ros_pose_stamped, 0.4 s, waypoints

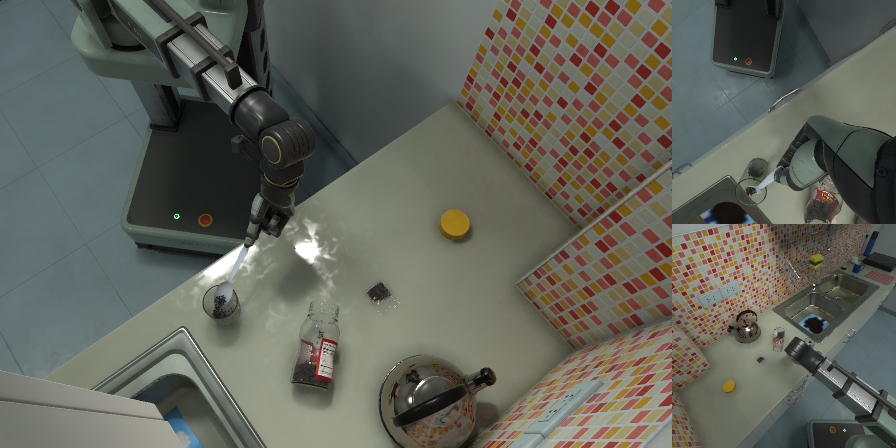R 506 348 1014, 80 -36 -48, -42 23 -88, 0, tips 15 39 124, 17 52 126, 6 45 64, -10 42 57. Camera 838 521 2004, -36 -2 -93, -13 99 3
pose: {position: {x: 0.5058, y: 0.3481, z: 1.0139}, orientation: {x: -0.452, y: 0.731, z: -0.423, w: 0.287}}
gripper: {position: 0.0000}
thumb: {thumb_x: 0.0152, thumb_y: 0.0391, thumb_z: 0.1244}
index: {index_x: 0.0168, index_y: 0.0516, index_z: 0.1257}
middle: {middle_x: 0.0064, middle_y: 0.0446, middle_z: 0.0639}
ring: {ring_x: -0.0098, ring_y: 0.0421, ring_z: 0.0571}

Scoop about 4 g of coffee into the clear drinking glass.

pose: {position: {x: 0.5288, y: 0.3389, z: 1.0358}, orientation: {x: -0.490, y: 0.786, z: -0.314, w: 0.207}}
gripper: {position: 0.0002}
thumb: {thumb_x: 0.0167, thumb_y: 0.0472, thumb_z: 0.1220}
index: {index_x: 0.0180, index_y: 0.0436, index_z: 0.1234}
ring: {ring_x: -0.0097, ring_y: 0.0414, ring_z: 0.0579}
